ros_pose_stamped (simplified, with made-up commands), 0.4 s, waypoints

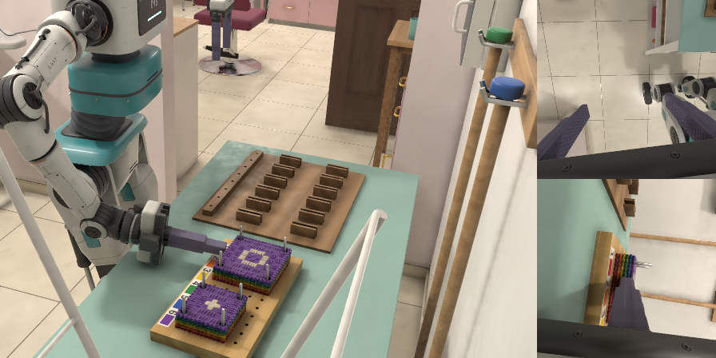R 439 -463 53, 99 7 -15, 15 -3 99, 0. L 241 350 222, 0 0 -100, 0 -100 0, 128. Base. Camera 668 -1453 775, -12 87 -48, 98 17 6
right_pose: {position: {x: 0.4389, y: -0.4632, z: 0.0530}, orientation: {x: 0.527, y: 0.543, z: 0.487, w: 0.437}}
right_gripper: {position: 0.0000}
left_pose: {position: {x: 0.2409, y: 0.3502, z: 0.2217}, orientation: {x: 1.000, y: 0.000, z: 0.000, w: 0.000}}
left_gripper: {position: 0.1280}
base: {forward: 0.0000, left: 0.0000, turn_left: 0.000}

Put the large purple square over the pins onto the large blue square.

right_pose: {position: {x: 0.4029, y: -0.4557, z: 0.0712}, orientation: {x: 0.528, y: 0.543, z: 0.486, w: 0.436}}
right_gripper: {position: 0.0003}
left_pose: {position: {x: 0.2410, y: 0.3501, z: 0.2218}, orientation: {x: 1.000, y: 0.000, z: 0.000, w: 0.000}}
